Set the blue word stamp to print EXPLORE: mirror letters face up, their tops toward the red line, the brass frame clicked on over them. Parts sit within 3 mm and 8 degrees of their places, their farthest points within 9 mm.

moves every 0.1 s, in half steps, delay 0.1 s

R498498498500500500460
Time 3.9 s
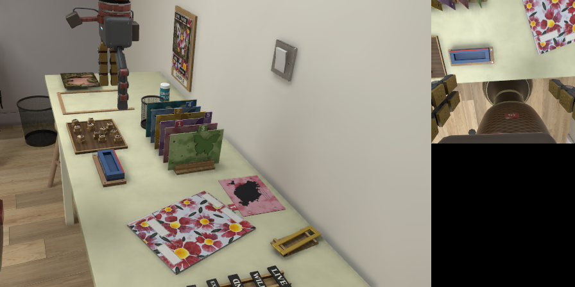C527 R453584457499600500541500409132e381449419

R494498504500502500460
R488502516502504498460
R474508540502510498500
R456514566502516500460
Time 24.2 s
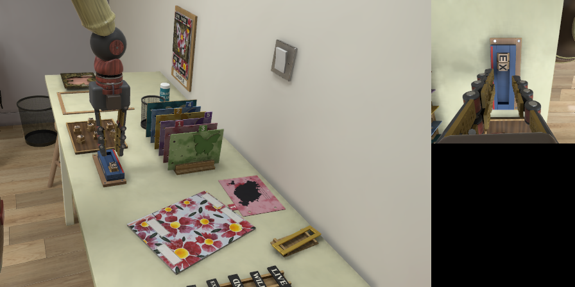C527 R442627484501600500413500450028e400468448

R437478624500456502500
R433488624500454502500
R433496622502454502500
R433502620502454500500
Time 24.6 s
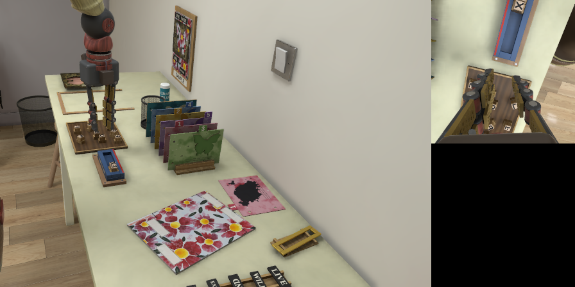C527 R429624510500600499433499426028e393470460

R439512610502460502500
R445522598502468502500
R461532574502476502500
R472538550502484502500
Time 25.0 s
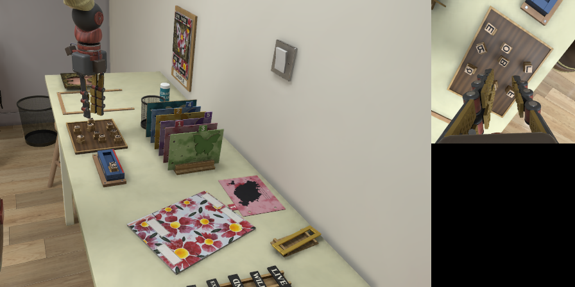C527 R417627532500600499454499411028e388477473

R486534522502492502500
R494524506504496500500
R498512498
R500502496502500500500
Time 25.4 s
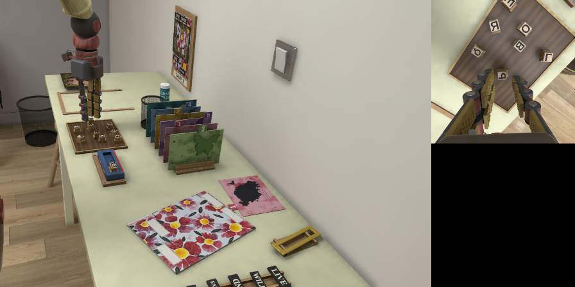C527 R414634537500600500460500408028e388481477

hold
hold
R502508498
R504520498
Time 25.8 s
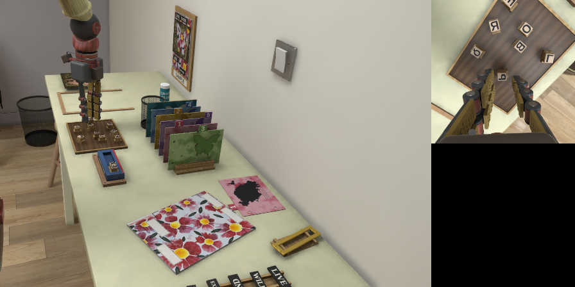C527 R414634537500600500460500409028e389482477

R504528498
R502526498
R500514496
hold
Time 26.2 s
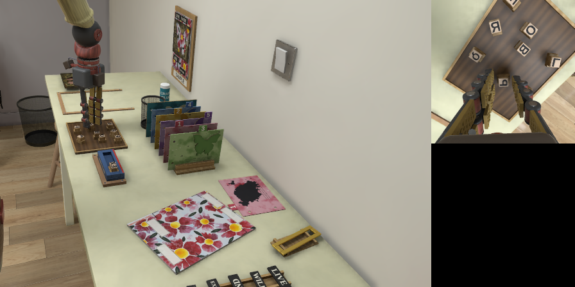C527 R415640537500600500459499409028e390486480

hold
hold
R498498498500498500483
hold
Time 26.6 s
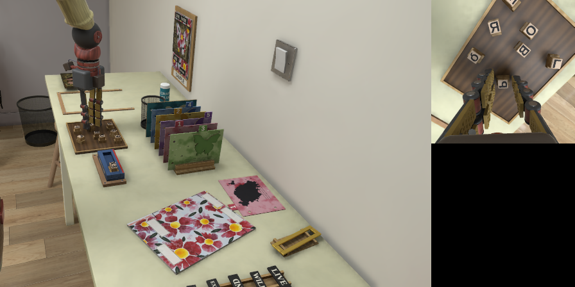C527 R415640537500600500460500409028e390486480

hold
hold
R498496498
hold
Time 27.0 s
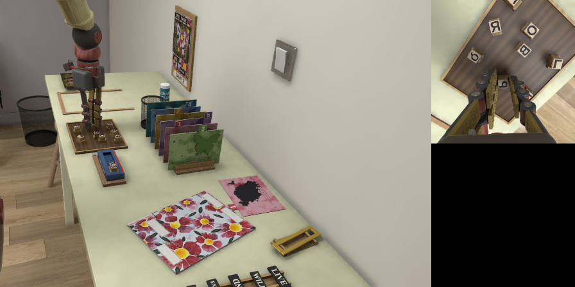C527 R415641537500600500460500408016e390486480

hold
R500496498500500500495
hold
hold
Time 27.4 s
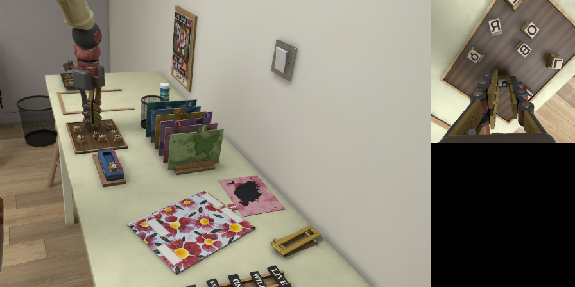C527 R415641537500600500460500408015e390486480

hold
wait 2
R498484498
R500468496502498498500
R504444486502484498500
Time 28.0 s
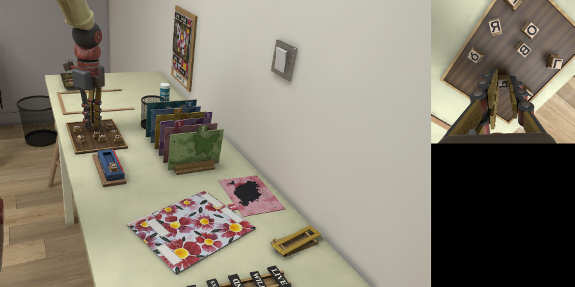C527 R415639537500600500460500408015e390484478

R512432470500466500500
R526434446500440500500
R537448424498416500500
R541464412498402500500
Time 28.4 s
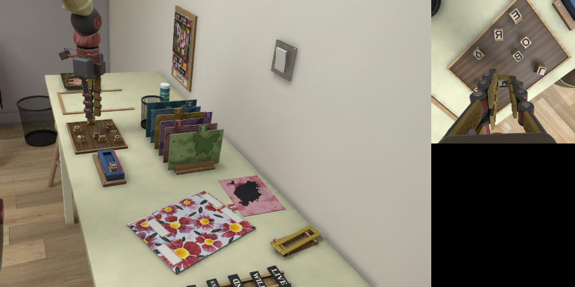C527 R419627530500600501491501400015e390474468

R541474414498396500500
R539482416498394498500
R539484418498392498500
R539488416498392498500
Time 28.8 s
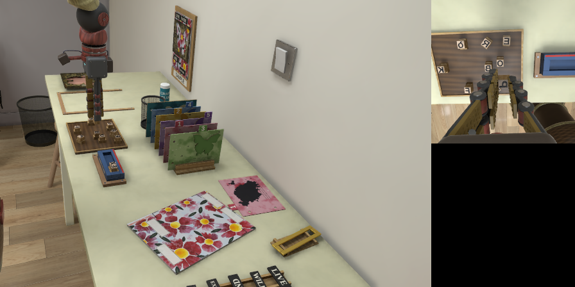C527 R427622512500600501560501420015e393468457

R539492414498392498500
R541498412498394498500
R541502414498396498500
R539508418498408498500
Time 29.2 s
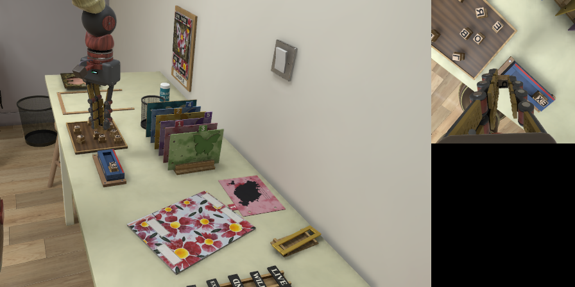C527 R436621495499600501599501484015e397466448

R535516424498422498500
R528526440498440498500
R520534460498456498500
R508530480498474498500
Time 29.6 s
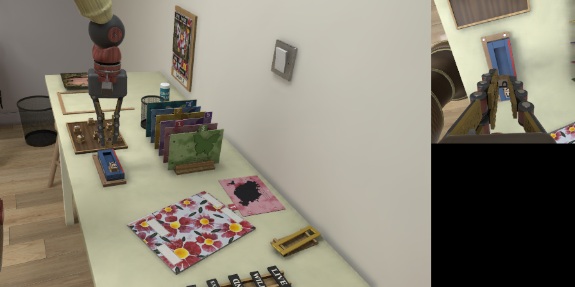C527 R443626482499600500594501534015e402468445

R502522492500488500500
R498510496
hold
hold
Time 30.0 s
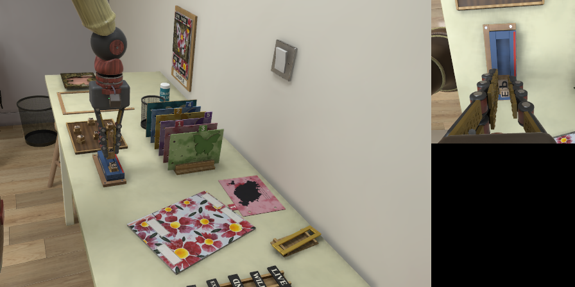C527 R444630480499600500591501542015e404470446

R500496498
R500498498500500498500
R500500498502500492500
R498504498504498488500
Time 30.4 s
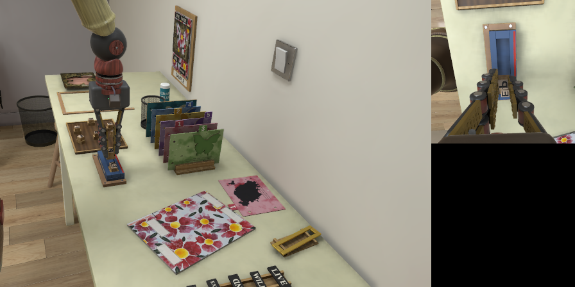C527 R444630480500600500591500542015e403470446

R498510498504498492500
R498518496
R500522498
R500522498
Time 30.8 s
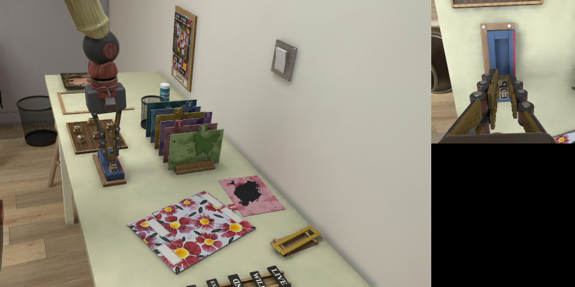C527 R444633480505600502590495543015e404472447

R500514496
R500508494
R500504494
R500502494
